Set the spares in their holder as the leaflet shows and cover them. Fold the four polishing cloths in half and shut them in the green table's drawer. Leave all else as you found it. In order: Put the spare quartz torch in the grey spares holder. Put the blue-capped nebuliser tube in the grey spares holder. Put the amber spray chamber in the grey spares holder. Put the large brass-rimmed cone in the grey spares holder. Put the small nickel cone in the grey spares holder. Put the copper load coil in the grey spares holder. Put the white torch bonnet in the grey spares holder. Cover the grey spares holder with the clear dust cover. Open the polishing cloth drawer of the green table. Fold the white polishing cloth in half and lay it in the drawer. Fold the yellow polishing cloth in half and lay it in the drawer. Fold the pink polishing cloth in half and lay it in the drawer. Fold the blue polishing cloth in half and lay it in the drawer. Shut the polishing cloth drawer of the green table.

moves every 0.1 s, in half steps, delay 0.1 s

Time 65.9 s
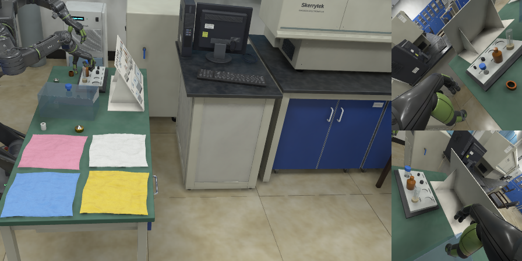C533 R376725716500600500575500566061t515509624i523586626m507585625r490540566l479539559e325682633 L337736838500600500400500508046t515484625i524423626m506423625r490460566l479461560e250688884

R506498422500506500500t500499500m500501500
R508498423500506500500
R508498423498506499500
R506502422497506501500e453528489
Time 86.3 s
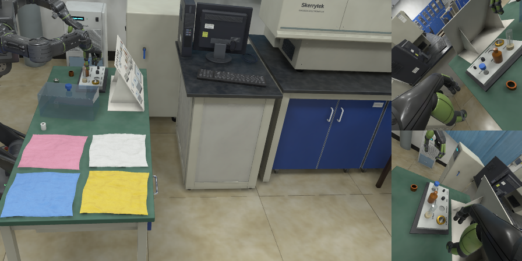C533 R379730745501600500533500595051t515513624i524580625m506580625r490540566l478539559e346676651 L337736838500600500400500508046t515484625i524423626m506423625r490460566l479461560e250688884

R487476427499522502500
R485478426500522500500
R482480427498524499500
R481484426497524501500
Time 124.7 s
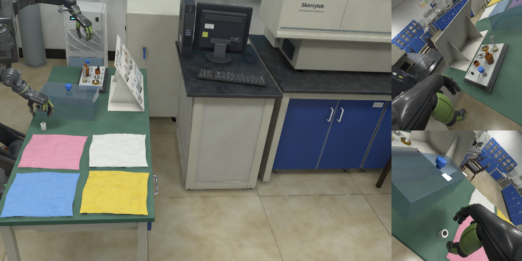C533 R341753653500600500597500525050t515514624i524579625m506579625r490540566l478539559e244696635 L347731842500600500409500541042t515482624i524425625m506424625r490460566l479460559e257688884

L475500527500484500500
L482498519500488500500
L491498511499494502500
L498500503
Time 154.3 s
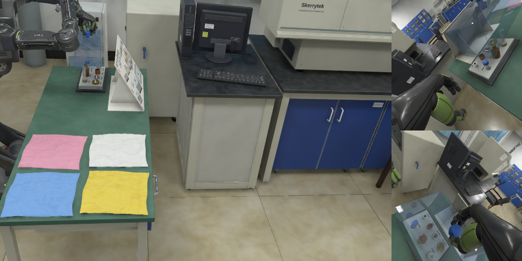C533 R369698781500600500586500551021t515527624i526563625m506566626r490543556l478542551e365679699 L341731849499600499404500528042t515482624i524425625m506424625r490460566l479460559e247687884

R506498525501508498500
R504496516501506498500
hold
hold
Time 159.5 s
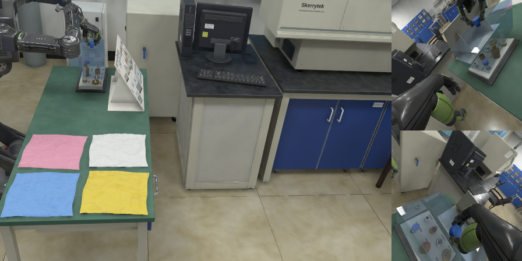C533 R372715787501600500586499552022t513527624i523563625m506565626r490543556l478542551e365689701 L341731849499600499404500528042t515482624i524425625m506424625r490460566l479460559e247687884

R498506496e500500496
R498506496e500500496
R498506496e500504496
R499506497e500508496
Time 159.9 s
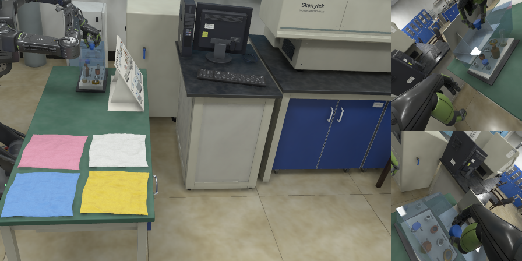C533 R372718787501600500585499552022t513527624i523563625m506565626r490543556l478542551e365690701 L341731849499600499404500528042t515482624i524425625m506424625r490460566l479460559e247687884

R499506497t505536484i498482493e500506500
R499506497e500502500
R498506496
R497504498
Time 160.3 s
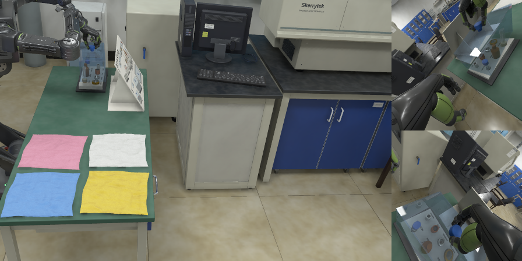C533 R372721787501600500585499552022t513527624i523563625m506565626r490543556l478542551e365691700 L341731849499600499404500528042t515482624i524425625m506424625r490460566l479460559e247687884

R498506499
R499506497
R499506497
R498504496
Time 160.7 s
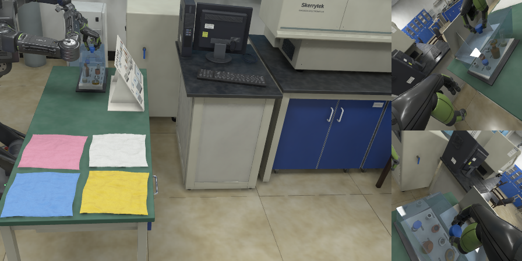C533 R372723787501600500585499552022t514527624i524563625m506566626r490543556l478542551e365692700 L341731849500600499404500528042t515482624i524425625m506424625r490460566l479460559e247687884

R498500496
R499498497
hold
hold
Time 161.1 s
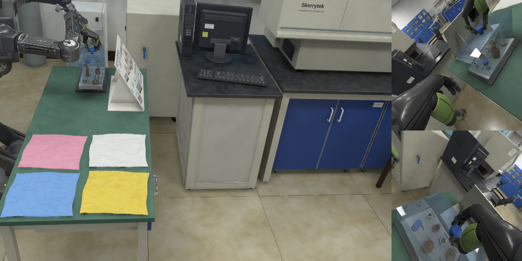C533 R372724787501600500585499552022t514527624i524563625m506566626r490543556l478542551e365693700 L341731849499600499404500528042t515482624i524425625m506424625r490460566l479460559e247687884

hold
hold
hold
hold
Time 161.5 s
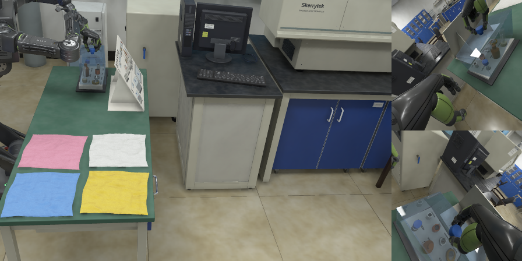C533 R372724787501600500585499552022t514527624i524563625m506566626r490543556l478542551e365693700 L341731849499600499404500528042t515482624i524425625m506424625r490460566l479460559e247687884

hold
hold
Rt506536484
hold
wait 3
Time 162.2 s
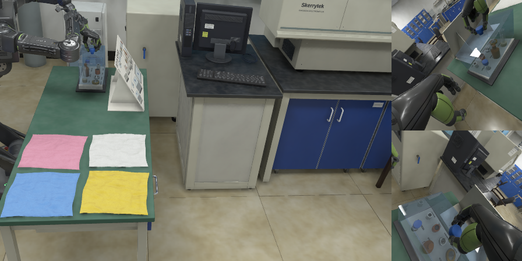C533 R372724787501600500585499552022t515527624i524563625m506565625r490543556l478542551e365693700 L341731849499600499404500528042t515482624i524425625m506424625r490460566l479460559e247687884

hold
hold
hold
hold
hold
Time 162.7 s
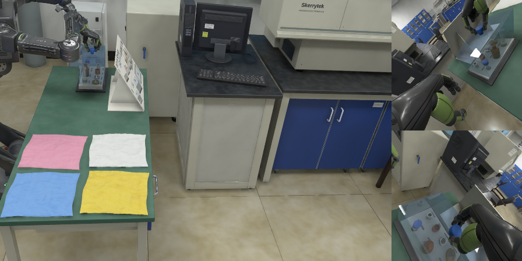C533 R372724787501600500585499552022t515527624i524563625m506565625r490543556l478542551e365693700 L341731849499600499404500528042t515482624i524425625m506424625r490460566l479460559e247687884

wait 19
Rt503536485
hold
hold
hold
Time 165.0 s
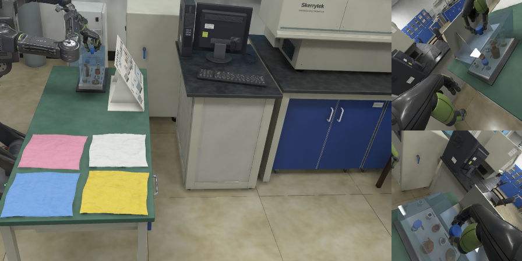C533 R372724787501600500585499552022t514527624i524563625m506565626r490543556l478542551e365693700 L341731849499600499404500528042t515482624i524425625m506424625r490460566l479460559e247687884

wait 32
Rt505536485
hold
hold
hold
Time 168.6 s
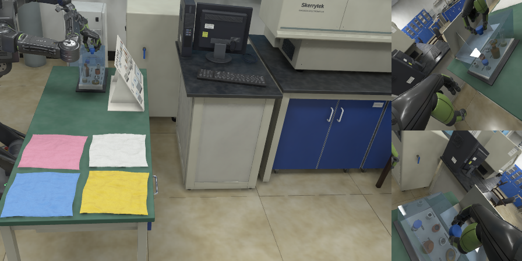C533 R372724787501600500585499552022t515527624i524563625m506565625r490543556l478542551e365693700 L341731849499600499404500528042t515482624i524425625m506424625r490460566l479460559e247687884

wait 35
R497496498501502498500
hold
hold
Rt503536484m499482492
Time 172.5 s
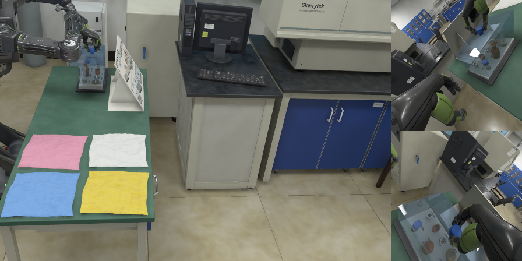C533 R372724787502600500586498552022t515527624i524563625m506565625r490543556l478542551e365693700 L341731849499600499404500528042t515482624i524425625m506424625r490460566l479460559e247687884

hold
R498496499500502500500
R498498499
hold
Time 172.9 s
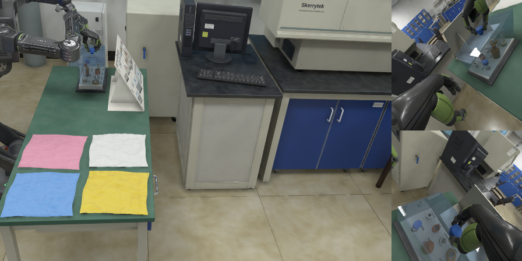C533 R372725787502600500586498551022t514527624i524563625m504565626r490543556l478542551e365693700 L341731849499600499404500528042t515482624i524425625m506424625r490460566l479460559e247687884

R498496496
R498496496500502500500
hold
R498498499
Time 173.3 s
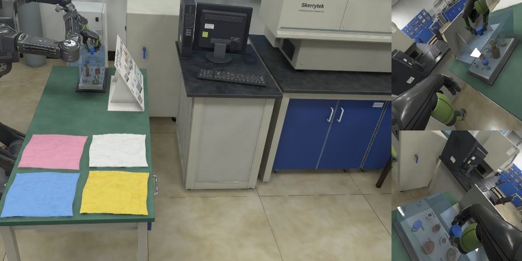C533 R372725787502600500586498551022t514527624i524563625m504565626r490543556l478542551e365694701 L341731849499600499404500528042t515482624i524425625m506424625r490460566l479460559e247687884

R498498499502502501500
hold
R497496498500502500500
hold
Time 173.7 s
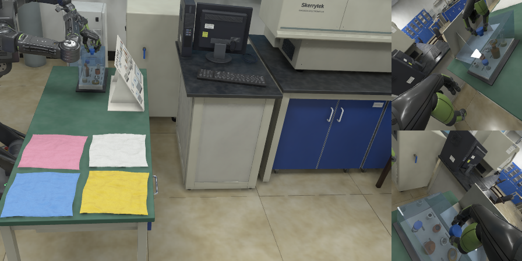C533 R372726787501600501587499549022t514527624i524563625m504565626r490543556l478542551e365694701 L341731849499600499404500528042t515482624i524425625m506424625r490460566l479460559e247687884

hold
hold
R498496499
R498496499500502500500
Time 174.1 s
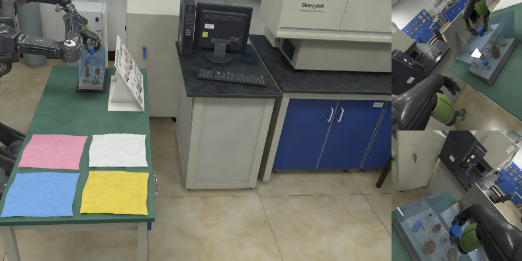C533 R371726787501600500587499549022t514527624i524563625m504565626r490543556l478542551e365694701 L341731849499600499404500528042t515482624i524425625m506424625r490460566l479460559e247687884

hold
R498496496
hold
hold
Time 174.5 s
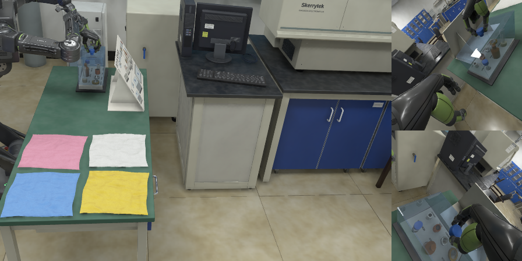C533 R371726788501600500588499548022t514527624i524563625m504565626r490543556l478542551e365694702 L341731849499600499404500528042t515482624i524425625m506424625r490460566l479460559e247687884

hold
R498496499i497481492m501481491
hold
hold
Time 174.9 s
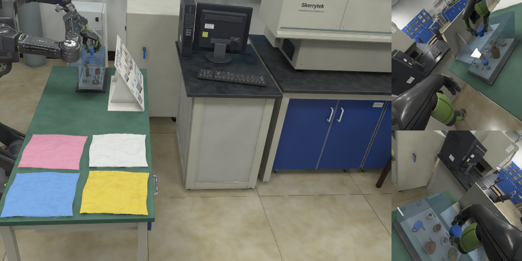C533 R371726788501600500588499548022t514527624i524563625m505566626r490543556l478542551e365694702 L341731849499600499404500528042t515482624i524425625m506424625r490460566l479460559e247687884

hold
hold
hold
hold
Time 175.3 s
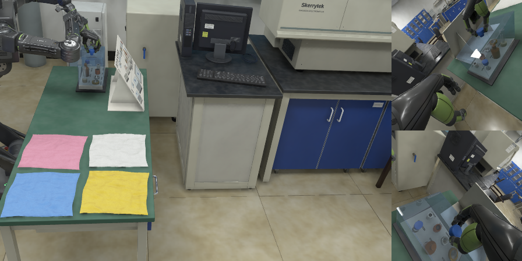C533 R371726788501600500588499548022t514527624i524563625m506566626r490543556l478542551e365694702 L341731849499600499404500528042t515482624i524425625m506424625r490460566l479460559e247687884

hold
hold
hold
hold
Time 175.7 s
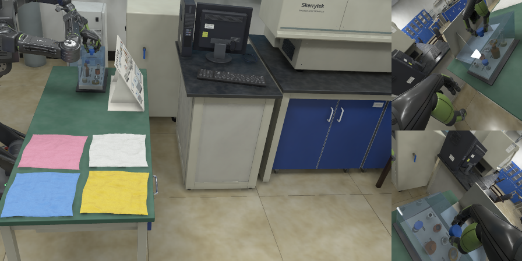C533 R371726788501600500588499548022t514527624i524563625m506566626r490543556l478542551e365694702 L341731849499600499404500528042t515482624i524425625m506424625r490460566l479460559e247687884

hold
Rt506536485
hold
hold
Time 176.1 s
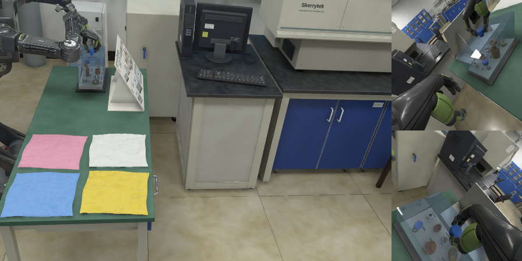C533 R371726788501600500588499548022t514527624i524563625m506565626r490543556l478542551e365694702 L341731849499600499404500528042t515482624i524425625m506424625r490460566l479460559e247687884

hold
hold
hold
hold
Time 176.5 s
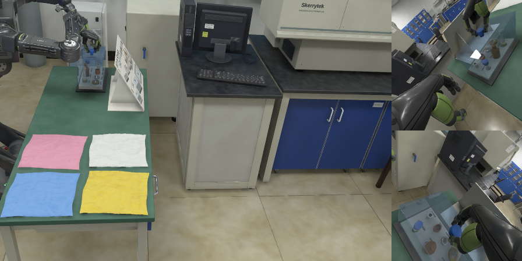C533 R371726788501600500588499548022t515527624i524563625m506565626r490543556l478542551e365694702 L341731849499600499404500528042t515482624i524425625m506424625r490460566l479460559e247687884

hold
hold
hold
hold
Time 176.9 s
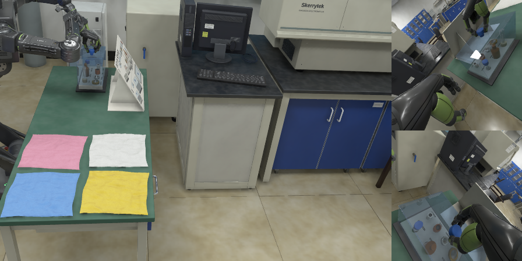C533 R371726788501600500588499548022t515527624i524563625m506565626r490543556l478542551e365694702 L341731849499600499404500528042t515482624i524425625m506424625r490460566l479460559e247687884

hold
hold
hold
hold
R500496496
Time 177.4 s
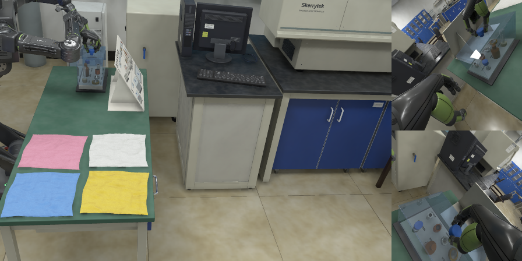C533 R371726788501600500588499548022t515527624i524563625m506565626r490543556l478542551e365694702 L341731849499600499404500528042t515482624i524425625m506424625r490460566l479460559e247687884

hold
R500498496
hold
R498498496
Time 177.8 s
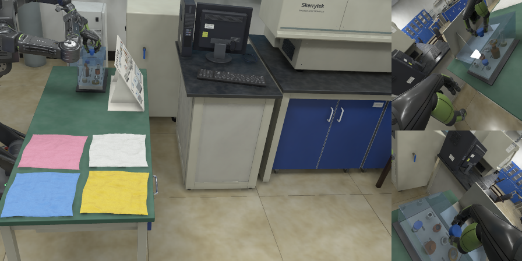C533 R372727787501600500588499548022t515527624i524563625m506565626r490543556l478542551e365694701 L341731849499600499404500528042t515482624i524425625m506424625r490460566l479460559e247687884

R497498498
R499500497
R499498497
R499498497
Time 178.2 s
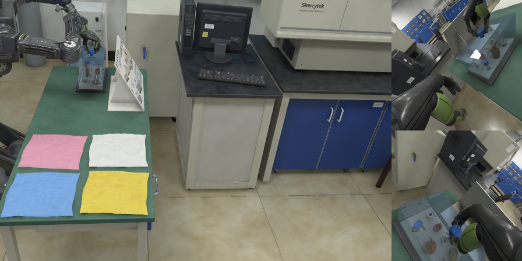C533 R372728787501600500588499548022t515527624i524563625m506565626r490543556l478542551e365695701 L341731849499600499404500528042t515482624i524425625m506424625r490460566l479460559e247687884

R498498499t503536485
R499500497
hold
R498498496
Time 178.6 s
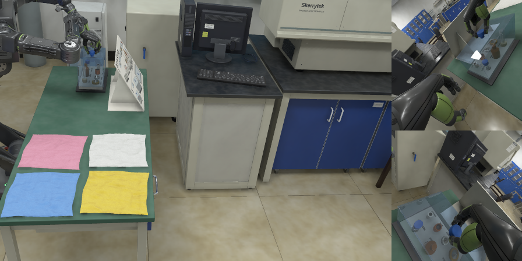C533 R372728787501600500588499548022t514527624i524563625m506565626r490543556l478542551e365695701 L341731849499600499404500528042t515482624i524425625m506424625r490460566l479460559e247687884

R497498498
R499500497
R499498497
R499498497
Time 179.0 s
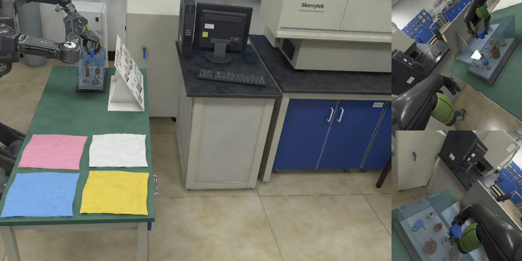C533 R372729787501600500588499548022t514527624i524563625m506565626r490543556l478542551e365696701 L341731849499600499404500528042t515482624i524425625m506424625r490460566l479460559e247687884

R498498496
R498500496
R499500497
hold
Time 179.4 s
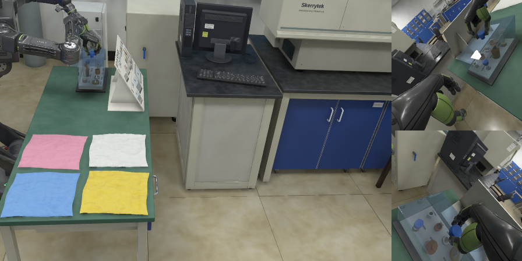C533 R372730787501600500588499548022t514527624i524563625m506565626r490543556l478542551e365696701 L341731849499600499404500528042t515482624i524425625m506424625r490460566l479460559e247687884

R499498497
R497500498
hold
R499498497
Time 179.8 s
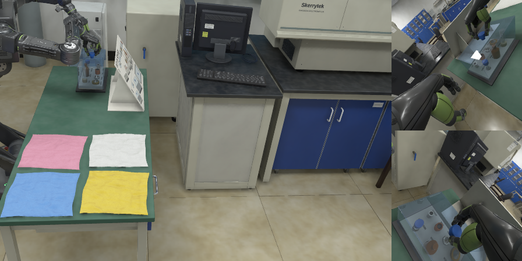C533 R372731788501600500588499548022t514527624i524563625m506565626r490543556l478542551e365697701 L341731849499600499404500528042t515482624i524425625m506424625r490460566l479460559e247687884

R499498497
R499500497
hold
R498498496
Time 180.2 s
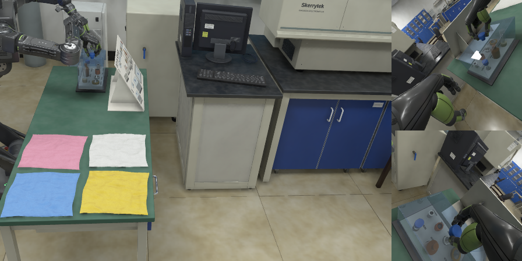C533 R372732788501600500588499548022t514527624i524563625m506565626r490543556l478542551e365697701 L341731849499600499404500528042t515482624i524425625m506424625r490460566l479460559e247687884

R498498496
R499500497
hold
R499498497
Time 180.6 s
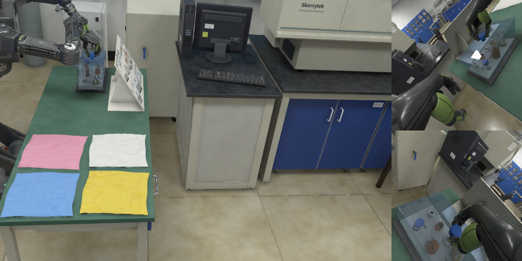C533 R372733787501600500588499548022t514527624i524563625m506565626r490543556l478542551e365698701 L341731849499600499404500528042t515482624i524425625m506424625r490460566l479460559e247687884

R499500497
R499500497
R499502497
hold
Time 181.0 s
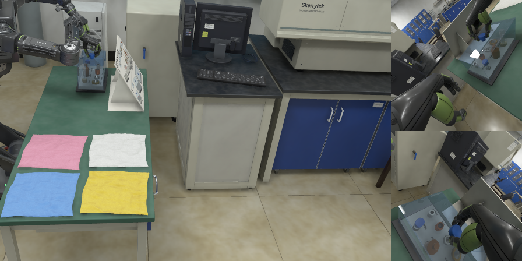C533 R371733787501600500588499548022t515526624i524562625m506565625r490543556l478542551e365698701 L341731849500600499404500528042t515482624i524425625m506424625r490460566l479460559e248687884

R499496497
hold
hold
hold
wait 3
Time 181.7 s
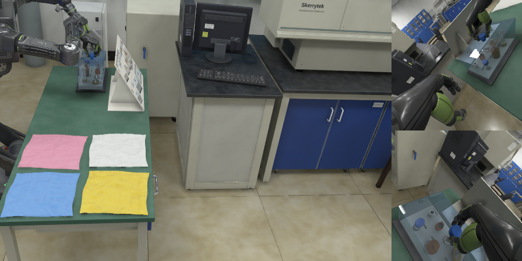C533 R371733788501600500588499548022t515527624i524562625m506565625r490543556l478542551e365698701 L341731849500600499404500528042t515482624i524425625m506424625r490460566l479460559e248687884

R499498497
R499500497
hold
R501502498
hold
Rt504537484i497483493m500483492
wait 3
R499496497
hold
hold
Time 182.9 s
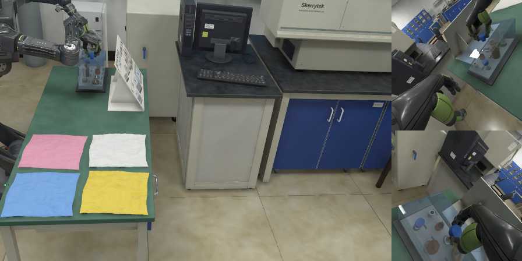C533 R371733788501600500588499548022t515526624i523563625m506565625r490543556l478542551e365698701 L341731849499600499404500528042t515482624i524425625m506424625r490460566l479460559e248687884

hold
R499494497
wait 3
R498498496t503533487i498484494m499484494
Rt501516496i499493498m500493498
Rt500499500i500501500m500501500
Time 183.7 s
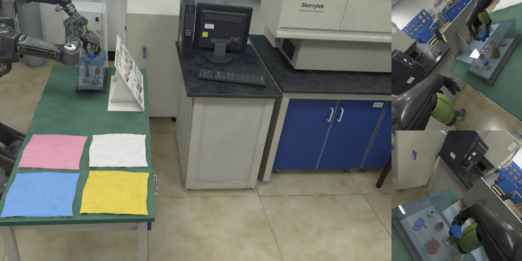C533 R371733788501600500588499548022t515527624i524563625m506565625r490543556l478542551e365698701 L341731849499600499404500528042t515482624i524425625m506424625r490460566l479460559e248687884

Rt500497500i499503500m500502500
Rt500496500i499504500m500504500
Rt500489499i500513500m500512499r500499502l500499501
Rt500485499i500517500m500516499r500498506l500500503
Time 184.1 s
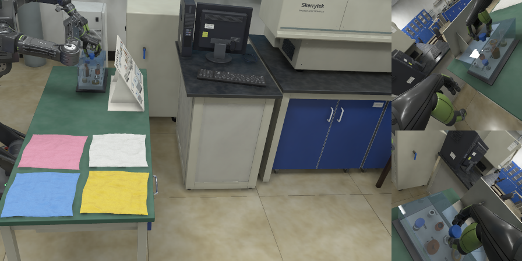C533 R371733787501600500588499548031t515522624i523567625m506569626r490543556l478542551e365698701 L341731849500600499404500528042t515482624i524425625m506424625r490460566l479460559e248687884

Rt500490500i500513500m500511500r500499504l500499504
Rt500496500r500497504l501498506
Rr500498504
R498498499t500501500
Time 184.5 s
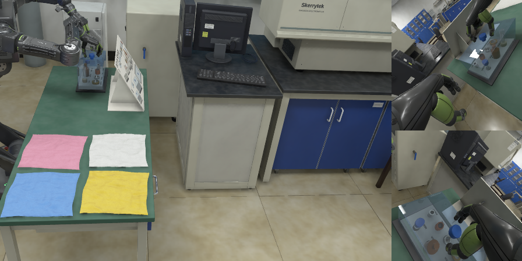C533 R371733787501600500588499548057t515510624i523582625m506583625r490540562l478540557e365698701 L341731849499600499404500528042t515482624i524425625m506424625r490460566l479460559e248687884

Rr500500502l500500502
Rr500500502
R499498497
Rr500501501
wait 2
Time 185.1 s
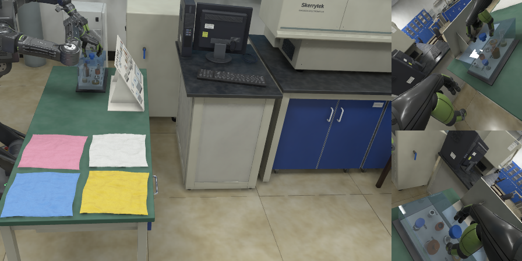C533 R371733788501600500588499548056t515511624i523582625m506583625r490540566l478539560e365698701 L341731849499600499404500528042t515482624i524425625m506424625r490460566l479460559e248687884

hold
R499500497
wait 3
R499490497 L500494496499498497500
R501480498 L503492495501496494500
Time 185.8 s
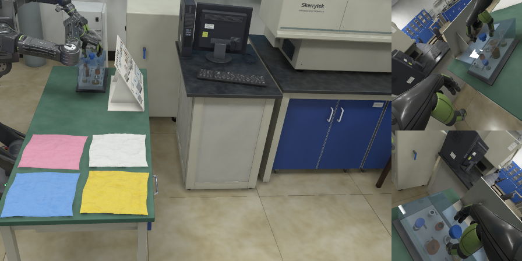C533 R371733788501600500588499548056t515511624i523582625m506583625r490540566l478539560e365698701 L341731849499600499404500528042t515482624i524425625m506424625r490460566l479460559e248687884

R501462498 L506488494501492491500
R499448497501500498500 L508486493500490488500
R500438493502500497500 L510482492500490484500
R498436487504500493500 L511480490499488481500
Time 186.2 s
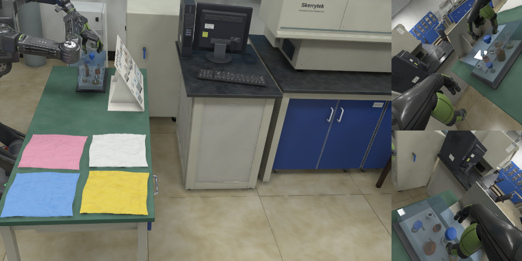C533 R372726788502600501588498548056t515511624i523582625m506583625r490540566l478539560e365695702 L343729848506600499403506523042t515482624i524425625m506424625r490460566l479460559e247687884

R497450477508498486500 L512480488498486483500
R498468468511498481500 L513480489498486483500
R501482463513498478500 L513480489501486482500
R503488460513498478500 L513480489501486482500
